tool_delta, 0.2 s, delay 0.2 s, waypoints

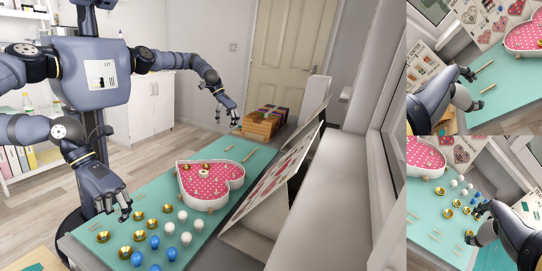R -204 405 450, 0 100 0, 90 0 -44, 55, tips 15 12 125, 24 82 126, 6 81 126, -10 40 66, -21 39 59. L 123 346 993, 0 100 0, -84 0 54, 56, tips 15 -11 124, 24 -82 126, 6 -82 125, -10 -40 66, -22 -39 59. Base. Camera 489, 2 39 92, 100 -6 0

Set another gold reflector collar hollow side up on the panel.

R472494512501500503501t500500500i500500500m500500500r500500500l500500500 L500500500500500499499t500500500i501500500m500501500r500500500l501500500
